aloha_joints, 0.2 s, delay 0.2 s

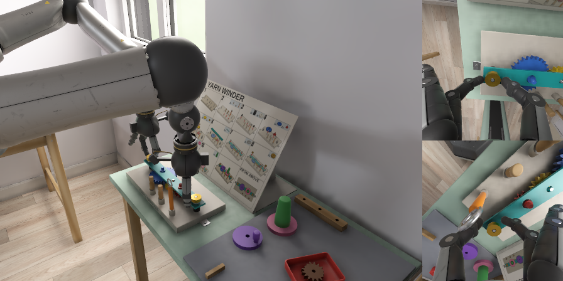R joints 104 25 -118 101 -66 8 103, 519 -123 872, 0 0 -100, 48 88 0, 32, tips 0 -26 145, 23 100 132, 0 23 146, -23 103 129. L joints 110 24 -126 105 -59 10 -96, 509 137 873, 0 0 -100, 11 -99 0, 31, tips 0 25 145, 23 -101 130, 0 -24 146, -23 -100 131. Torso joints 713. Base. Camera 215 -770 1422, 45 76 -47, 86 -51 -1
[1.912, 0.420, -2.202, 1.827, -1.030, 0.178, -1.675, 0.24, 0.000, 0.025, 0.145, 0.023, -0.101, 0.130, 0.000, -0.024, 0.146, -0.023, -0.100, 0.131, 1.811, 0.433, -2.059, 1.759, -1.147, 0.141, 1.803, 0.25, 0.000, -0.026, 0.145, 0.023, 0.100, 0.132, 0.000, 0.023, 0.146, -0.023, 0.103, 0.129, 0.713, 0.000, 0.000, 0.000]

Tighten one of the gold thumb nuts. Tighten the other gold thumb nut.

[1.913, 0.422, -2.202, 1.827, -1.030, 0.178, -1.676, 0.24, 0.000, 0.025, 0.145, 0.023, -0.103, 0.129, 0.000, -0.023, 0.146, -0.023, -0.103, 0.128, 1.799, 0.415, -2.073, 1.603, -1.150, 0.195, 1.679, 0.24, 0.000, -0.025, 0.144, 0.023, 0.104, 0.128, 0.000, 0.023, 0.146, -0.023, 0.103, 0.129, 0.713, 0.000, 0.000, 0.000]
